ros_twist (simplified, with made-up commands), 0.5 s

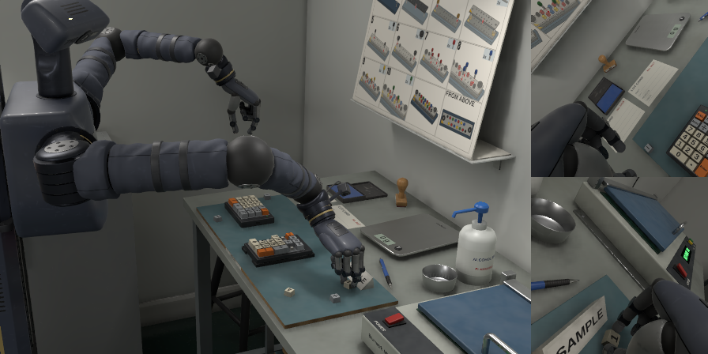R 631 -214 29, 6 -12 -99, 45 -88 13, 6, tips 16 31 124, 16 60 125, 7 44 73, -10 40 65, -22 39 58. L 502 297 222, -8 2 -100, -97 21 9, 11, tips 15 -28 125, 15 -65 126, 6 -44 74, -10 -40 66, -21 -39 59. Base. Camera 143 -1485 793, 21 91 -36, 97 -23 1

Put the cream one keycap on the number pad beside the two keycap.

right_twist: {linear: {x: -0.145, y: 0.208, z: 0.072}, angular: {x: 0.04, y: -0.01, z: -0.33}}
right_gripper: {position: 0.005}
right_thumb: {thumb_x: -0.003, thumb_y: 0.002, thumb_z: 0.000}
right_index: {index_x: 0.000, index_y: 0.000, index_z: 0.000}
right_middle: {middle_x: 0.000, middle_y: 0.000, middle_z: 0.000}
right_ring: {ring_x: 0.000, ring_y: 0.000, ring_z: 0.000}
right_little: {little_x: 0.000, little_y: 0.000, little_z: 0.000}
left_twist: {linear: {x: 0.000, y: 0.000, z: 0.000}, angular: {x: 0.00, y: 0.00, z: 0.00}}
left_gripper: {position: 0.011}
left_thumb: {thumb_x: 0.000, thumb_y: 0.000, thumb_z: 0.000}
left_index: {index_x: 0.000, index_y: 0.000, index_z: 0.000}
left_middle: {middle_x: 0.000, middle_y: 0.000, middle_z: 0.000}
left_ring: {ring_x: 0.000, ring_y: 0.000, ring_z: 0.000}
left_little: {little_x: 0.000, little_y: 0.000, little_z: 0.000}
cmd_vel: {linear: {x: 0.000, y: 0.000}, angular: {z: 0.002}}
